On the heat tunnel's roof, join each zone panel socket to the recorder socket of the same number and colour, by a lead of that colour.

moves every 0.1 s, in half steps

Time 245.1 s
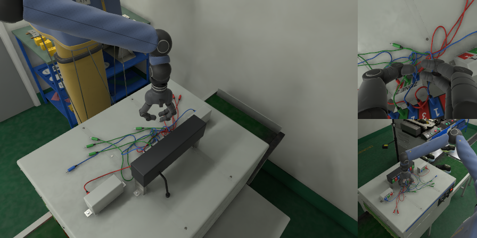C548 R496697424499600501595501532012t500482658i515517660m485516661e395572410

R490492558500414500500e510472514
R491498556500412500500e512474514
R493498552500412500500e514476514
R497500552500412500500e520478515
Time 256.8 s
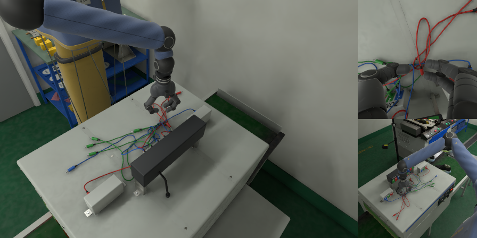C548 R501705441499600501591500542029t500474658i515525660m485525660e404578412

R531526479506476516500t500504500
R537534477509466522500t500501500i500499500m500499500
R532538483506470518500t500505497i500496498m500495498
R520536489504480512500t500500499i500499500m500499500
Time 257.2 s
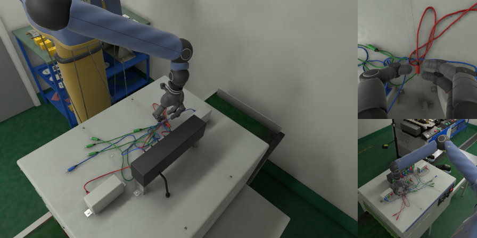C548 R507712436486599505580508559020t500478658i515521659m485520660e420581419

R504528496500490506500t500504498i500495498m500495498
R498516500t500499502i500501501m500502501
R496508502
hold
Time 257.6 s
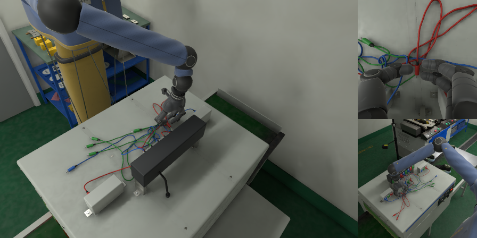C548 R508717435483598505577510563018t500479658i515519659m485519659e423584420

R502500504
hold
hold
hold
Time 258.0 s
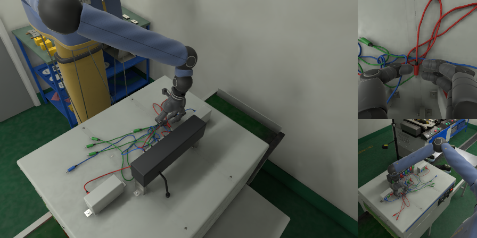C548 R508717435483598505577510562019t500479658i515520660m485520660e424584421

hold
hold
hold
R498498504
hold
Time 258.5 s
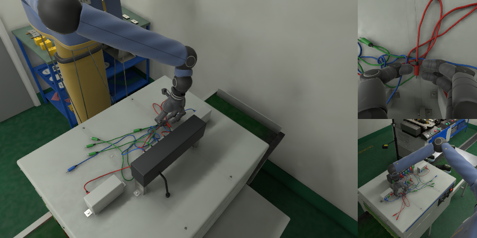C548 R508717435483598505577510562019t500479658i515520660m485520660e424584420

hold
hold
R498508502t500505500i500495500m500495500
R498516504
R498516504t500505500m500495500
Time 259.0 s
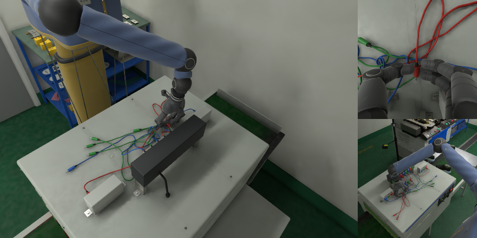C548 R508720435483598505577510562011t500483658i515516660m485516660e424585420

Rt500504500i500495500m500495500e508504504
R500500504i500495500m500495500
Rt500503500m500495500
Rt500504500i500495500m500495500
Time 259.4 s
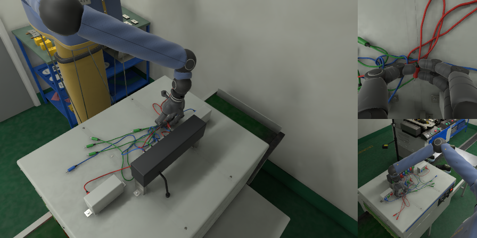C548 R508720435483598505577510562004t500485659i515511660m485512660e424585421

Rt500499500i500495500m500501500
Rt500504498i500497499m500496498
Rt500512493i500491495m500490495
Rt500519488i500487491m500484491
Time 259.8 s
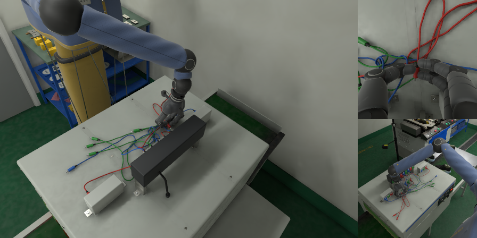C548 R508720435483598505577510562003t500485659i515509660m485511660e424585421

Rt500520486i500485490m500483490
Rt500520486i500484490m500482490
Rt500520486
R498496504
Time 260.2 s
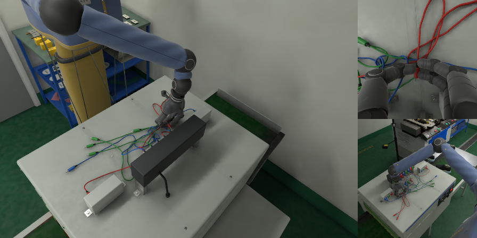C548 R508720435483598505577510562002t500486659i515509660m485512661e424585421

R496480504t500521486
R492460504
R484436498500498498500
R474422491502496496500m500481489
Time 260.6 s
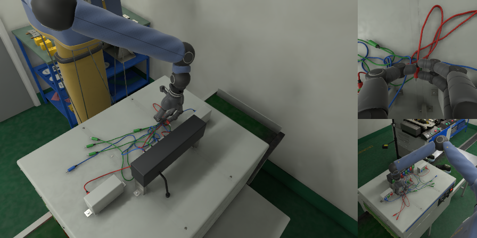C548 R506713435484599504577510563002t500486659i515509661m485512661e421581419

R465420473504496492500e433454478
R459430459506494488500
R455440445506492486500
R454450437506492486500
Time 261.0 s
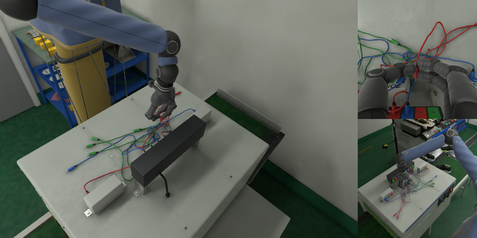C548 R497698424493599507574500567002t500486659i515509661m485512661e403572413

R454460431508492486500e407492468
R454466431508492486500e405496470
R452472431508492484500e405502472
R448474427508492484500
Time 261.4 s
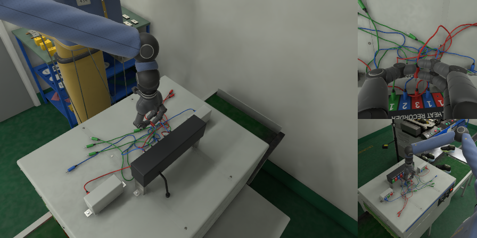C548 R487691409504599513569488571002t500486659i515509661m485512661e382570407

R446482425508492486500
R448486425508494486500
R452492427508494488500e432518486
R454496425506496490500e442516490
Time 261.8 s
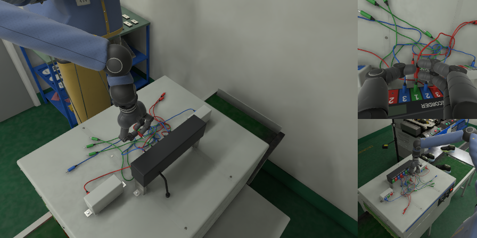C548 R477689393513597519564477573002t500486660i515509661m485512661e364573403

R460504425504496492500
R470516427e482544486
R497530444e514550488
R517538460e536540493
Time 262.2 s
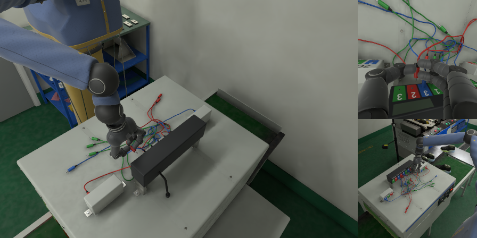C548 R473694378515597521562474574002t500486660i515509661m485512661e359580401

R525528477e542520499
R520512487498500500500
R510500496
R502496500
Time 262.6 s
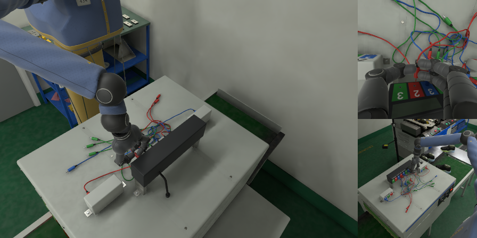C548 R477697375515597521563474574002t500486660i515509661m485512661e364582401

hold
hold
hold
hold
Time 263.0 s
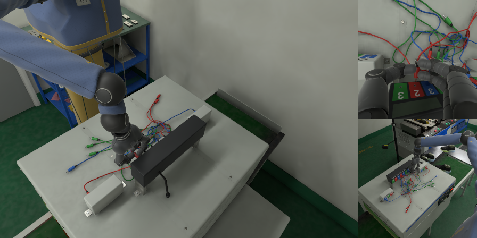C548 R477697375515597520563475574002t500486660i515509661m485512661e365582401

hold
R500496504
hold
R500496504
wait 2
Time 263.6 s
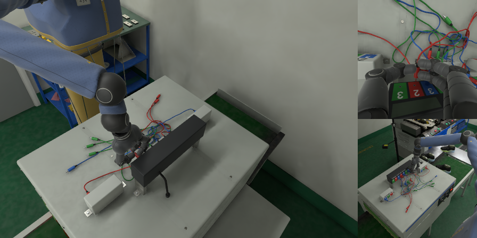C548 R477697375515597520563475574002t500486660i515509661m485512661e365582401

R502496502
R504496498500502498500
R506496496500504496500
R506496494498504496500
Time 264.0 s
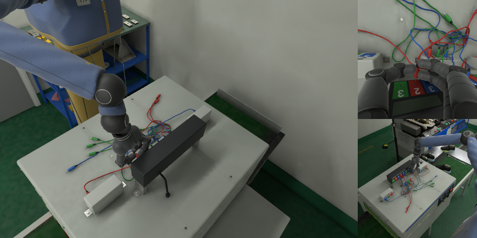C548 R478697374517596520564474573002t500486660i515509661m485512661e364582401

R508494496
R508494496
R508496496
R508498496
